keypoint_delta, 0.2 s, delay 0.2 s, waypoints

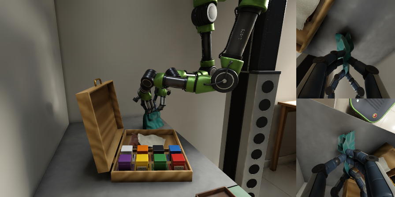R 56 286 960, -20 97 -12, 66 5 -75, 0, tips 0 -7 143, 12 8 145, -12 8 145. L -2 286 907, 16 96 21, -63 -7 78, 0, tips 0 6 143, 12 -8 146, -12 -9 146. Base. Camera 399, 0 22 98, 100 0 0

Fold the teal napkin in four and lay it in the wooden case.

R474534529497499503497499503t500502499i500498500m500499500 L473534527499499505499500505t500495498i500505498m500504498 B500500500
